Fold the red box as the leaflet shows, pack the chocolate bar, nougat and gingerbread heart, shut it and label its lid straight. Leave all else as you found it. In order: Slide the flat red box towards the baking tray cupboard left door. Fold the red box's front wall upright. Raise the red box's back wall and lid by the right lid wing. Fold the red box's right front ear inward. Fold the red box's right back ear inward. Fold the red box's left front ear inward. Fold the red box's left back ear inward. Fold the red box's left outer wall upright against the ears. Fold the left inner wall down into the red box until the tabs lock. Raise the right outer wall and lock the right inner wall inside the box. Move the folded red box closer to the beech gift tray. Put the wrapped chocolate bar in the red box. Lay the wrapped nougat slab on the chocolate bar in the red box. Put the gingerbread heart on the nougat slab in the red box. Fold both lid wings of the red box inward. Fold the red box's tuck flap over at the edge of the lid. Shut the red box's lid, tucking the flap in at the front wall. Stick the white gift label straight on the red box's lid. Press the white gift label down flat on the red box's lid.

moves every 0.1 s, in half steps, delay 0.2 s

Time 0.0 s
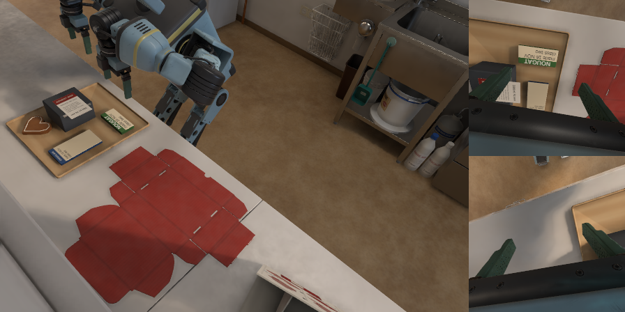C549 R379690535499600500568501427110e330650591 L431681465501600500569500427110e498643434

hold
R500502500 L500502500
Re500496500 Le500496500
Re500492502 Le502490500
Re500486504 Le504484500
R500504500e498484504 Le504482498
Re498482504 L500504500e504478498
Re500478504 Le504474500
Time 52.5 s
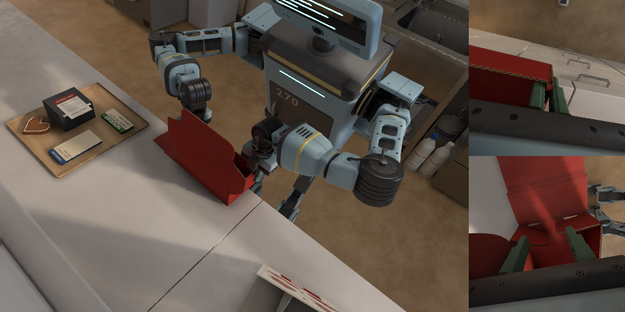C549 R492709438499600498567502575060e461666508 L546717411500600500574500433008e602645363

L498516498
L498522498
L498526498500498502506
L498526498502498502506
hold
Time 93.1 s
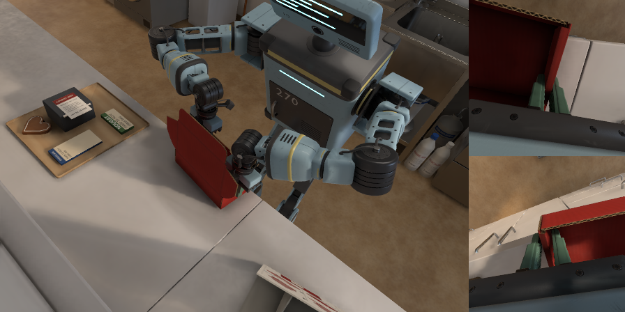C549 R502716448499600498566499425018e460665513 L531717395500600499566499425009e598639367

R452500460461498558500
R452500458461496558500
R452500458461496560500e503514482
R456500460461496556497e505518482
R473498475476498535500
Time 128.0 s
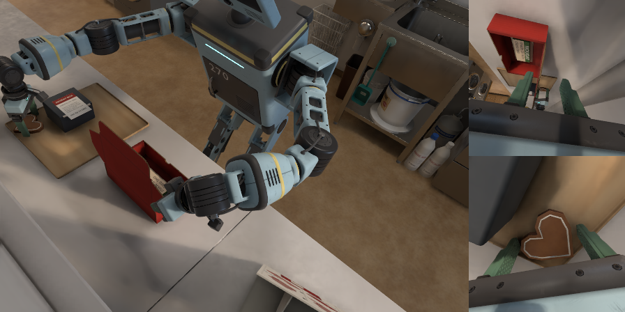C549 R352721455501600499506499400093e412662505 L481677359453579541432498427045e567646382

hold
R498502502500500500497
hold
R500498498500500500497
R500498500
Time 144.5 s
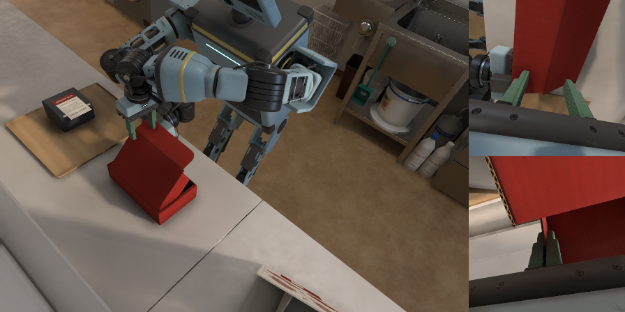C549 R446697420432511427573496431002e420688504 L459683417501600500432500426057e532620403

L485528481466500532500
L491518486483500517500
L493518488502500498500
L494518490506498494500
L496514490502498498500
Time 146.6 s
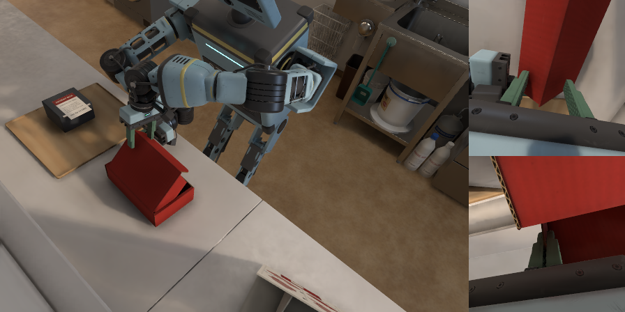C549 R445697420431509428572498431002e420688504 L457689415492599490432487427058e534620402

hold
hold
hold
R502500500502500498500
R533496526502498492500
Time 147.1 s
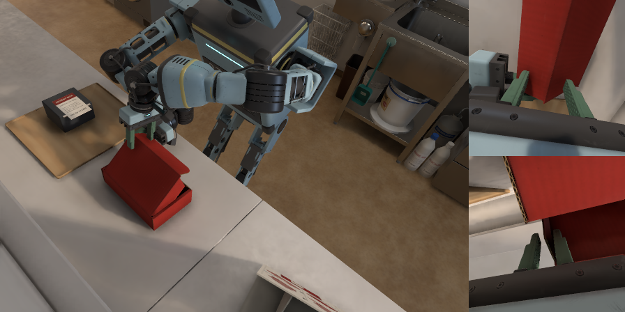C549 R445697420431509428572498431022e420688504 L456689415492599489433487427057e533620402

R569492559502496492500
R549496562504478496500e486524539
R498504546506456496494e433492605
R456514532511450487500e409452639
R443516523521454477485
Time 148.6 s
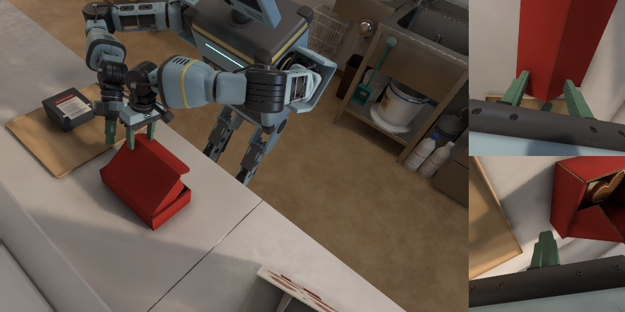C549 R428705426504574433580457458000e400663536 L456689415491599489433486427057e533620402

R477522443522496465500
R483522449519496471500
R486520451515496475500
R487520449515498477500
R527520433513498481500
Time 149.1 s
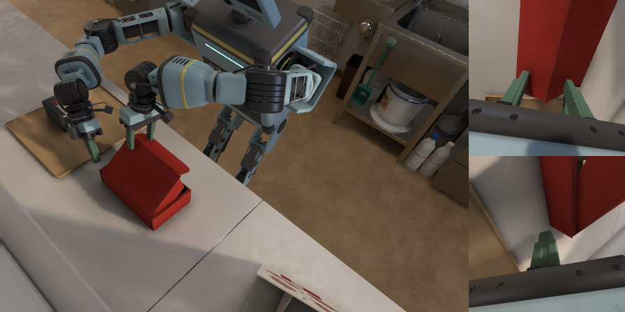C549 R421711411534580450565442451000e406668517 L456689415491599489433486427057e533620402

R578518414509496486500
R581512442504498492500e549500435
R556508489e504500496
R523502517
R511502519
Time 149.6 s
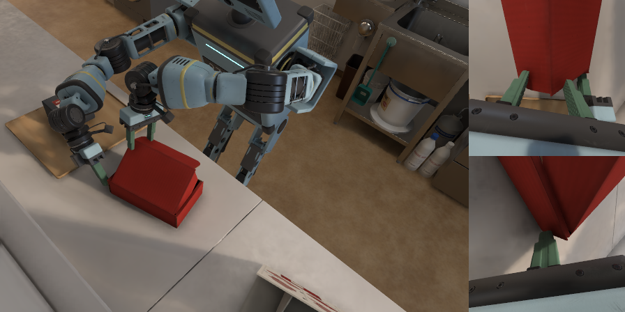C549 R433715395546578458558437447000e421670494 L457689414491599489433486427057e533620402

R506500510
hold
hold
hold
R492498498492490504500
R484496493483478511500
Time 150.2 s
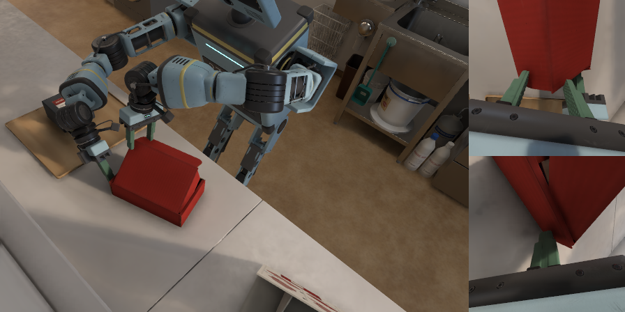C549 R436715398546578457558437447000e418670498 L456689415492599489433486427057e533620402

R473494481471466515500
R470494469465458520500
R476496461467462518500
R486498455475470515500
R492502452479476513500
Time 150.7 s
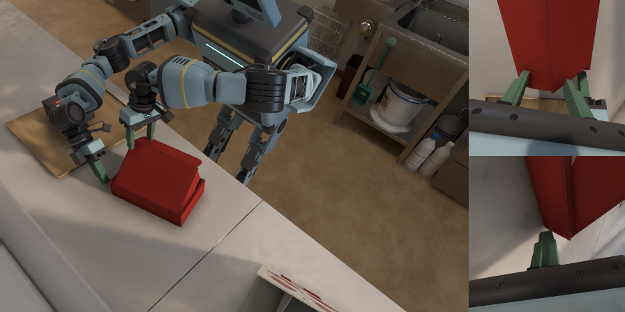C549 R430713394548574453576438479000e422672493 L456689415492599489433486427057e533620402

R516500457484484509500
R542502464492492504500
R551500471
R549500482
R534500494
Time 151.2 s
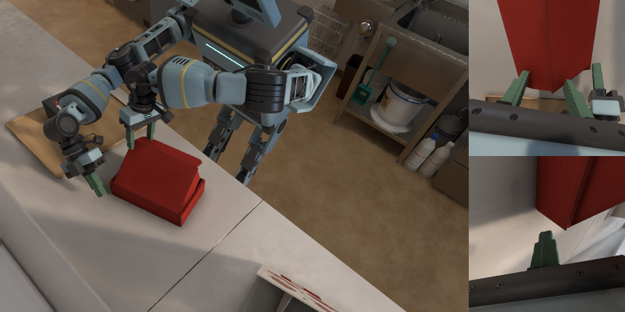C549 R434713383550571450582442500000e435670482 L456689415491599489433486427057e533620402

R518500505
R506502508
hold
hold
hold
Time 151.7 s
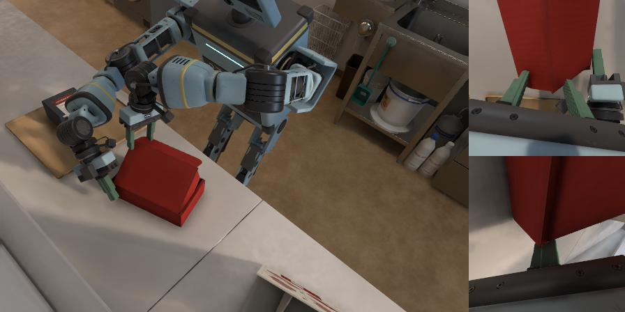C549 R441713382550571450582443500000e432672485 L456689415491599489433486427057e533620402

L500504496500494500500
L502506492500486500505
L503508486500476500500
L505510484500468500500
L505512482496466504500
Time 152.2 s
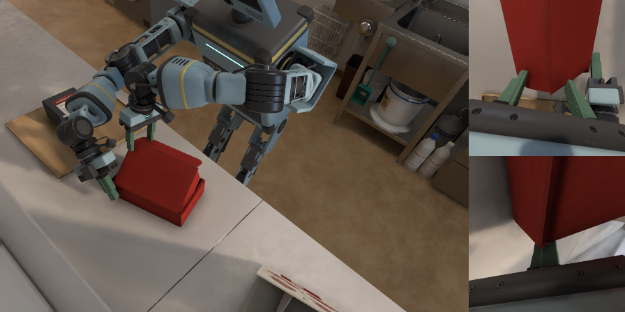C549 R441713382550571450582443500000e432672485 L457690414493599488440486421062e533620402

L503514482486472509489
L499514482471484515500e497470520
R502500500 L493514484459494520500
L493510488469500514500
hold
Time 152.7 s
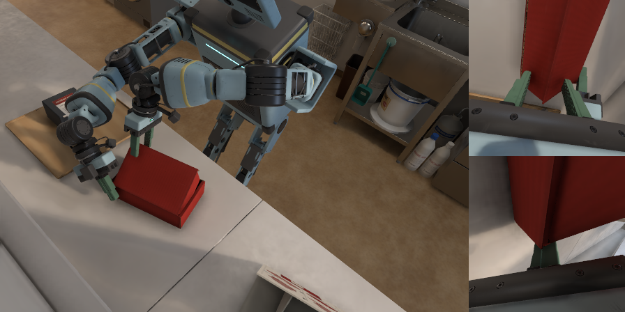C549 R441713382550571450582443500000e432672484 L457693410488596473459471414052e533617404

hold
L498502496
hold
L498506496494500504493
L500514494482500509500
L502524494473500513492
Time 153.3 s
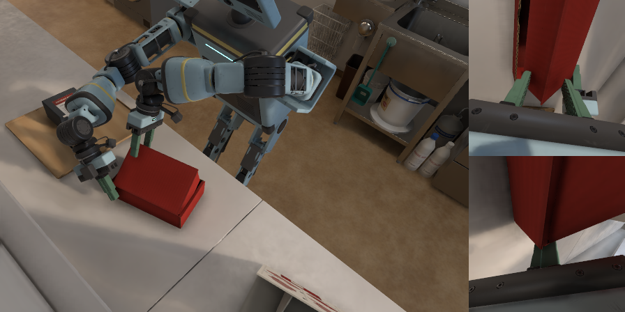C549 R441713382550571450582443500000e432672484 L457693409485592465460462417052e532614407

L504532498471500513500
L502534502477500513500
L504536506482500509497e477512511
L504532506500502500500
L504520508529500485504
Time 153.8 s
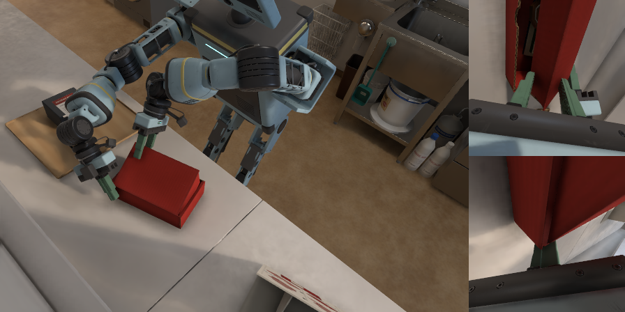C549 R441713382550571450582443500000e432672484 L458699410475581446465441427039e527613412

L504508506549500476507
L502504506555500475500
L504508508551500475512
L507516512545502478500
L507518514535502484506
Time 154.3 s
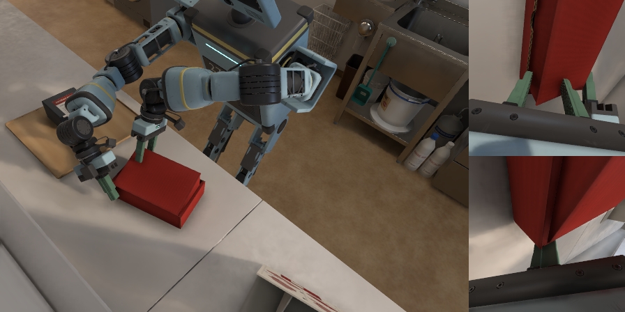C549 R441713382550571450582443500000e432672484 L459703412489596474459472413054e532622402

L507520514522500491500e496526492
L504520510512500493500e494514498
L502520506
L500518504506500498500
R500500500 L500514504
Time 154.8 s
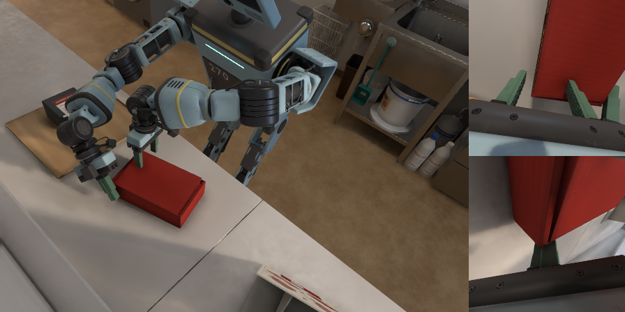C549 R441713382550571450582443500000e432672485 L460707415499600496456497410066e531629400

L500510502
hold
L500506502502500498500
hold
hold
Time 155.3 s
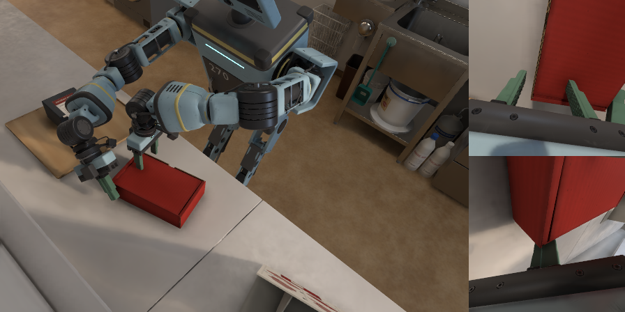C549 R441713382550571450582443500000e431672485 L460709415500600498457498410065e531630399

R466478504504502504510 L504478498
R432452511510506509525e496446494 L511450485502502500488
R418432532519514519500e473432511 L532444452504502506500
R417430554529520529521e459430528 L554460425504500508484
R427444570530522531500e444440549 L560470415504500508500
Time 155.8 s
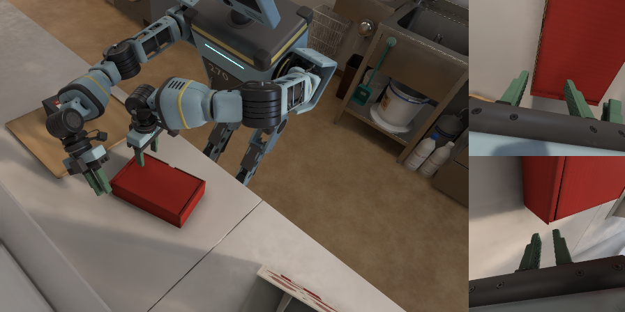C549 R430705386542578454586449492025e429663485 L463701410499600499456499410053e537627397

R442462581525522529517e437452563 L556476417504502508489
R447474597524522531500e436456575 L556474415504502508500
R449476611524522531516e442454581 L560472413504500508497
R452480619524522533500 L554476423502500508500
R454480620524524533516 L537484446502500506500
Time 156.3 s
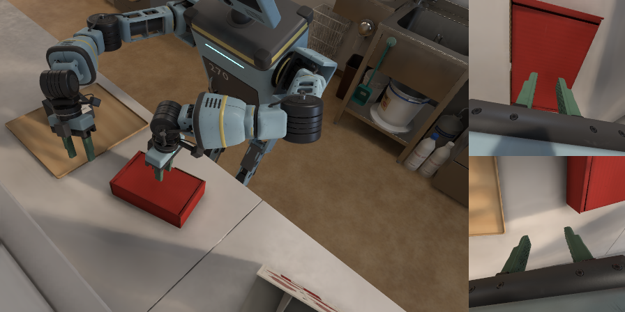C549 R414694409509595469591480464070e413649503 L480693388491599504455499411028e560627388

R452484621524524533500 L519492471
R448486623524524533500e475462569 L507498490
R452498621522522533500e479472567
R454510618520522535500e481486567 L500500500
R461518600515518529500e487492553
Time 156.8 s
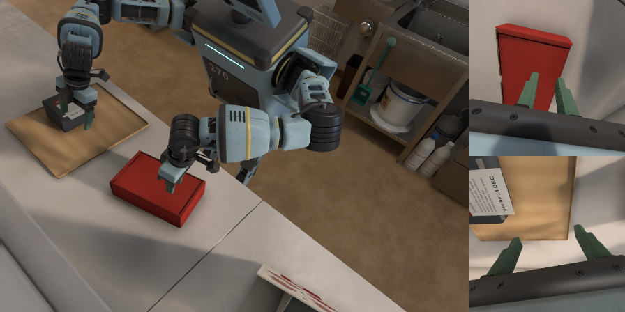C549 R401691442474596491581517444086e404640523 L485691380488599505455499411028e567628386

R472518572511514521500
R484514541507508512500
R493502514
hold
hold
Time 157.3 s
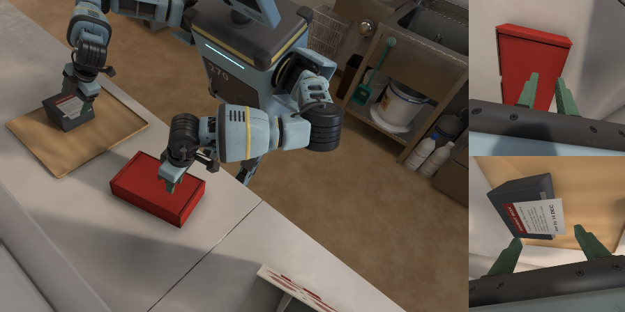C549 R394694459458591502570534438086e402639532 L485691380488599505455499411028e567628386

hold
hold
R500524504506498508500
R500544508513498515500
R495544512511498513500
R489532513506500508500
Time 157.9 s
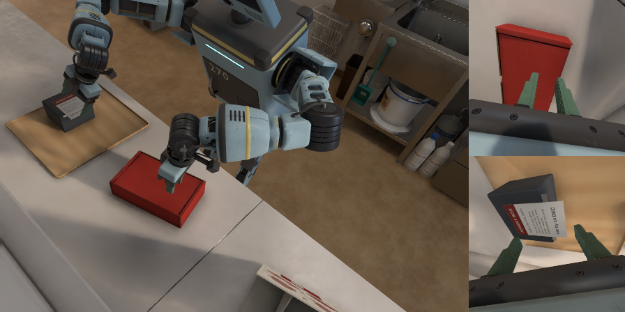C549 R394699460453588506569541440086e402641530 L485691380488599505455499411028e567628386

R485526515
R485522513502500502500
R490504508
R496484504
R498470502
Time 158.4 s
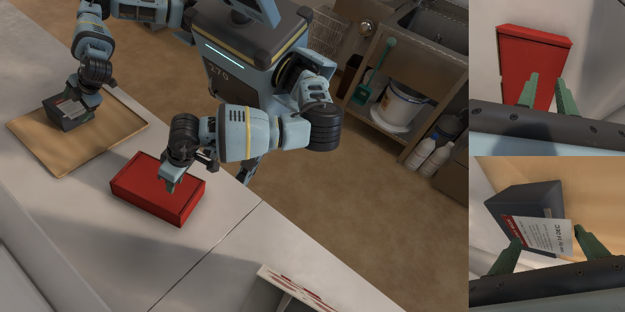C549 R391705463450586509567546442086e401644531 L485691380488599505455499411028e567628386

R498470502
R496472504
R492474504500500500483e502482506
R498486500
R504498496498500498472
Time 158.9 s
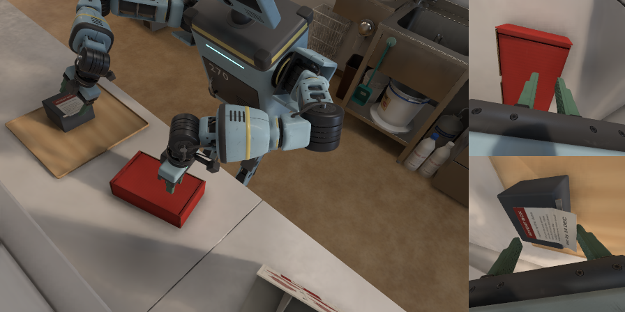C549 R390697464450586509567545442079e402640533 L485691380488599505455499411028e567628386

R508508496498500496500
R508506494498500496479
R508506494496500496500
R508506494496500496480
R506506494498500496500
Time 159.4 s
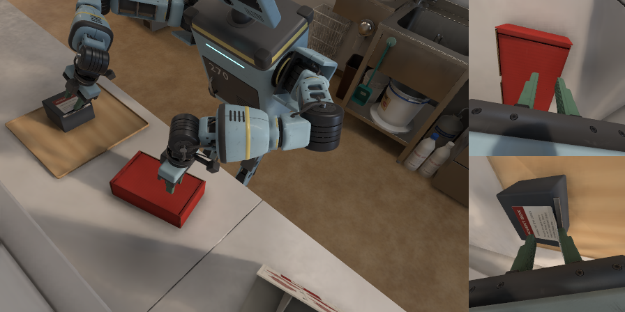C549 R392698462452587507568542441034e402640533 L485691380488599505455499411028e567628386

R506506494498500496480
R508506494496500496500
R508506496
R504504498
hold
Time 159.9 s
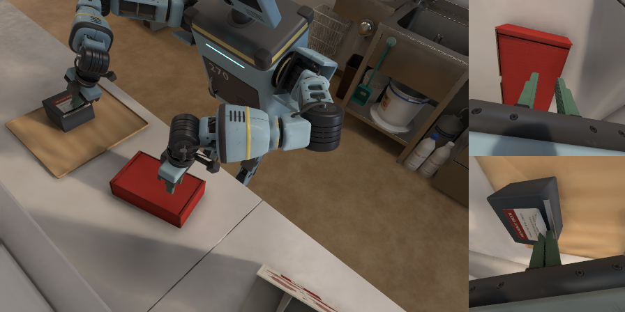C549 R393699461455589505569538439000e402642533 L485691380488599505455499411028e567628386

hold
R500494500
R498486504
R492468508
R487458513500500498500
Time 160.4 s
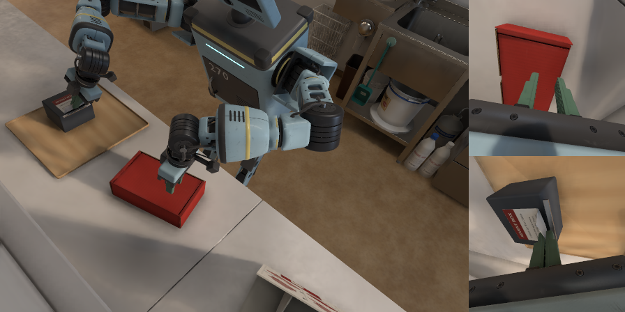C549 R393698461455589504570539439000e402641533 L485691380488599505455499411028e567628386

R479452517498500496500
R475450519496500496500
R473446523496500494500
R473442523494498490500e500478542
R485442513491490488500
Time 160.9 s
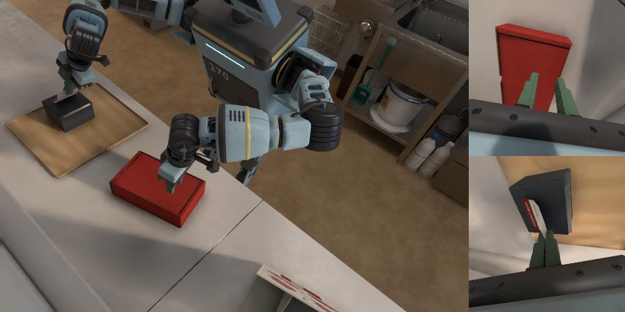C549 R388685465457590502571535439000e401637540 L485691380488599505455499411028e567628386

R504446496493476488500
R542464462500452492500
R577480430506432498500
R598492413510424503500e511484437
R600496411508426508500e514484429
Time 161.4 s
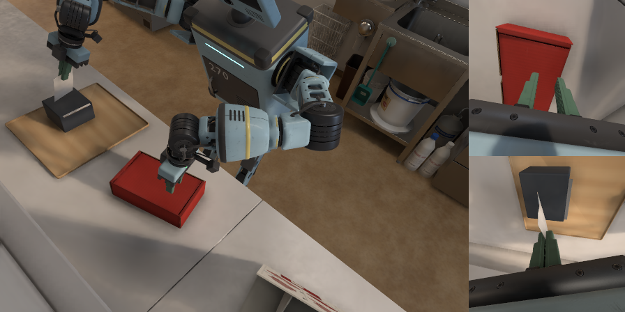C549 R394674460467593488590527465000e402633542 L485691380488599505455499411028e567628386

R600500413508428510500e518486427
R600504413507430512500e522490423
R598508415507432514500e526494421
R600510413505430516500e530496422
R598514413499432516500e530500428
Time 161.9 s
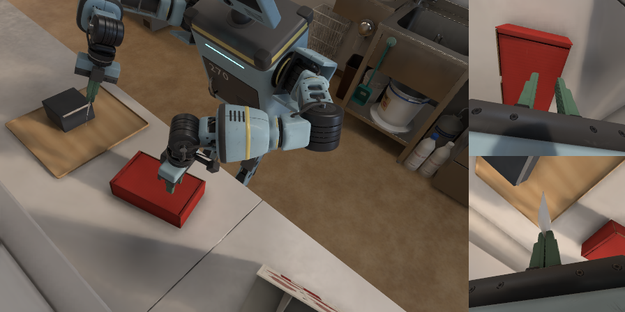C549 R421674436470592474588537530000e408630521 L485691380488599505455499411028e567628386

R598522415493434518500e529508434
R596522415485436519500e527514443 Le502494502
R596526415477440519500e525520449
R594528415463448518500
R590534419453456514500
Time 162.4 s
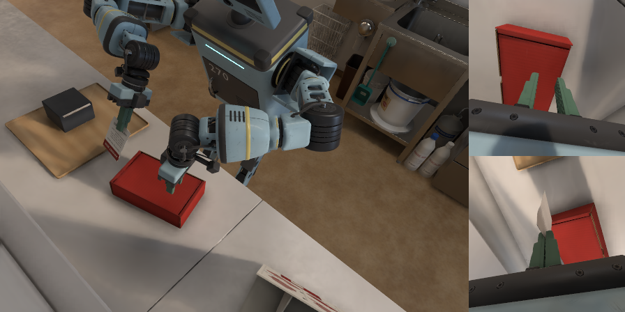C549 R448679413477583449548555568000e416632503 L485691380488599505455499411028e567627386

R579528432450468508500
R562520449456480502500
R533510472472490499500
hold
hold
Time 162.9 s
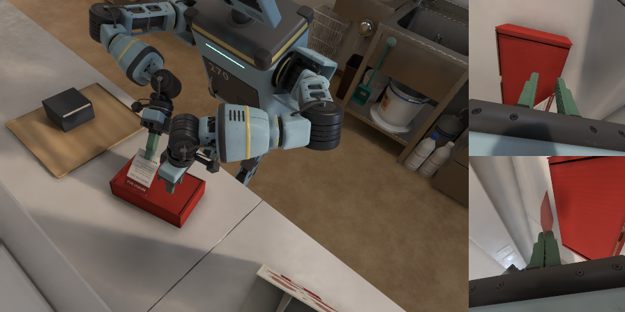C549 R466686397488557419526581553000e419645496 L485691380488599505455499411028e567628386

hold
hold
hold
R502516502500498500500 L488504507492500490500
R506532506 L477508515487498481500
R509544516 L465514522489498483500
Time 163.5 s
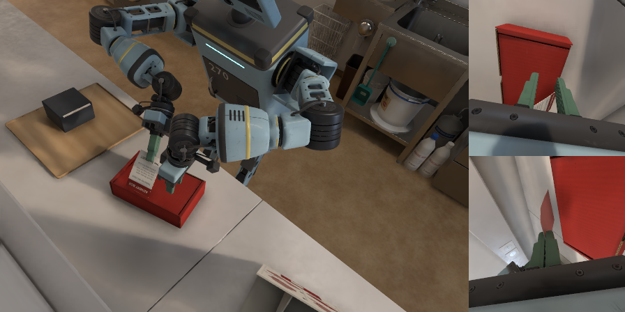C549 R466686397489556418526581552000e418645496 L485691380488599505455499411028e567628386

R513546523e496524502 L459520522
R513548523 L453526526498498498500
R511542519 L449530531
R507544516 L446536533e443518515
R505538512 L448538533e445514519
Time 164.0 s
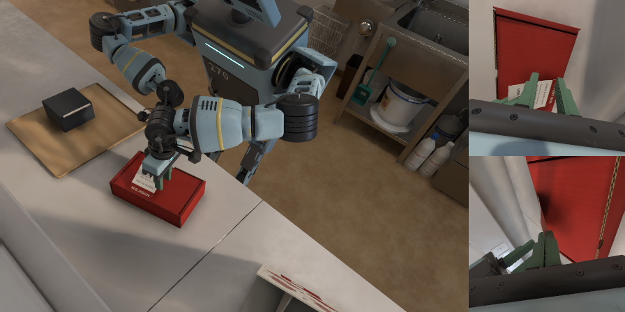C549 R469697402489556418525581552000e417653496 L475696386499600498457497410028e548628391

R504524508 L469536522502500500500
L491528510504500500500
L502524502504500500500
L502526502504500498500
L502520502504500498500
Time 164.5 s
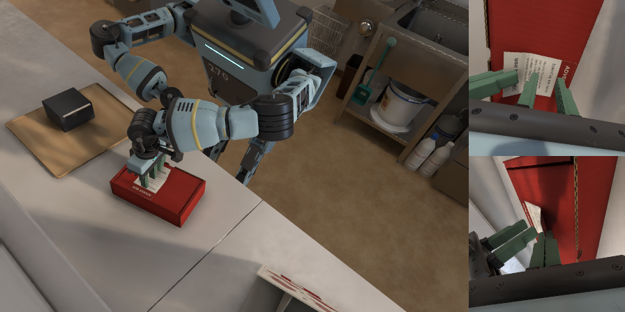C549 R470704404489556418525581552000e417658496 L466705392499600499457499410028e540633393

L500512502
hold
hold
R500498500500498500513
hold
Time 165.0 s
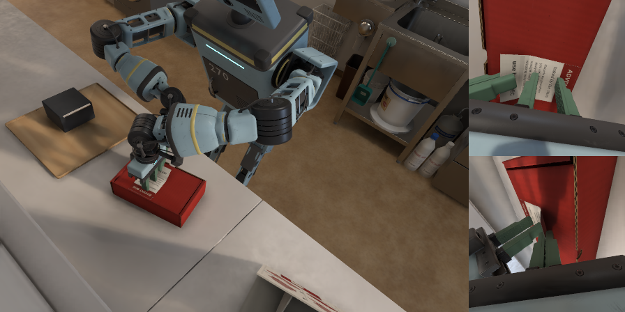C549 R470704404489556418526581552000e417658496 L466708392500600501457501410028e540634393

hold
hold
R501490514
R504474538 L500510502498502502500
R492464546504506492500e481470527 L500510502494502502500
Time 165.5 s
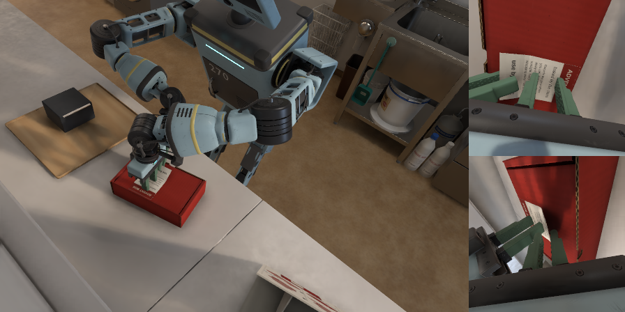C549 R470704404490556418525581553013e417657496 L466708392500600500457500410028e540634393

R474462541511516479500 L500510502494500502500
R449466529518526467500 L498502496
R429470520526536459500 L493490486504500500500
R412468510528544455520 L491490482506500498500
R404464507530548454500 L495506488
